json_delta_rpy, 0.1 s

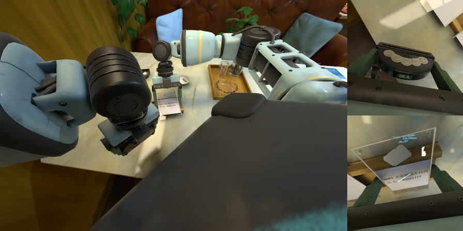R 477 -274 33, -38 26 -89, -56 -83 0, 98. L 372 -65 134, 16 7 -98, 2 -100 -7, 107. Base. Head -43 56. Camera 200 -49 444, 41 -39 -83, -68 -73 0

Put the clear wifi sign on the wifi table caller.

{"right": {"position": {"x": -0.2, "y": 0.1, "z": 4.2}, "rotation": {"roll": 0.0, "pitch": 0.0, "yaw": 0.3}, "grip": 0.80}, "left": {"grip": 0.88}}
